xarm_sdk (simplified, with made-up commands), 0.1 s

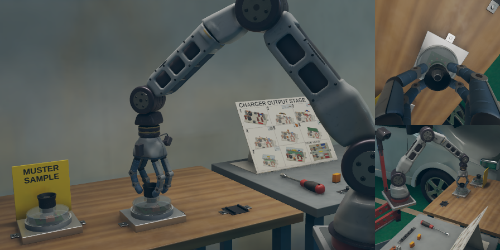R 822 -183 91, 0 -1 -100, -86 50 0, 37, tips 18 -27 146, 18 27 147, -18 27 147, -18 -27 147. Base. Camera 619 946 455, 9 -98 -16, -100 -8 -2
arm.set_servo_cartesian([821.9, -183.1, 90.8, -180.0, -0.3, -120.2])
arm.set_gripper_position(252)
arm.move_thumb(18.4, -26.7, 146.2)
arm.move_index(18.4, 26.7, 146.5)
arm.move_middle(-18.4, 27.1, 146.7)
arm.move_ring(-18.4, -27.1, 146.6)
base.move(0.0, 0.0, 0.0)

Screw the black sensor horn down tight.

arm.set_servo_cartesian([822.0, -183.3, 90.7, -180.0, -0.3, -120.7])
arm.set_gripper_position(229)
arm.move_thumb(18.4, -24.3, 146.2)
arm.move_index(18.4, 23.2, 146.5)
arm.move_middle(-18.4, 23.1, 146.7)
arm.move_ring(-18.4, -23.6, 146.6)
base.move(-0.1, -0.1, 0.0)
